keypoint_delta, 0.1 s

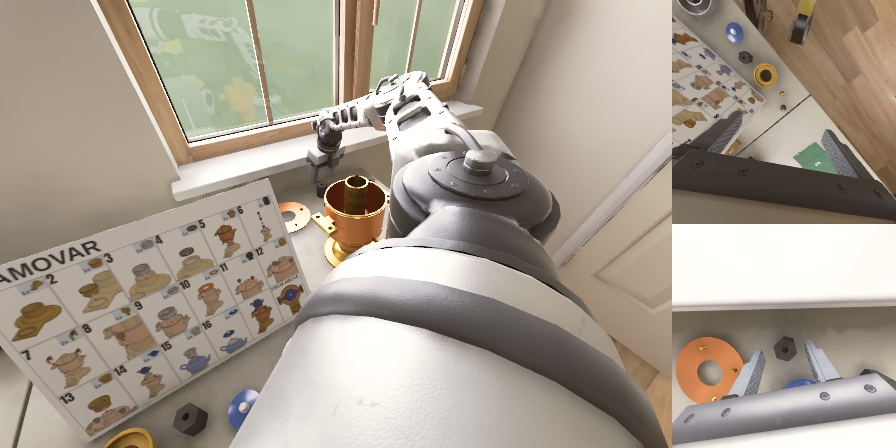R -48 448 704, -20 95 22, 74 0 67, 55. L -361 207 -31, 0 100 0, -41 0 -91, 110. Base. Head -66 43. Camera 527, 0 69 73, 100 0 0

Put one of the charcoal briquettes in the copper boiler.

R500503500500499499500499499 L500500500 B500500500
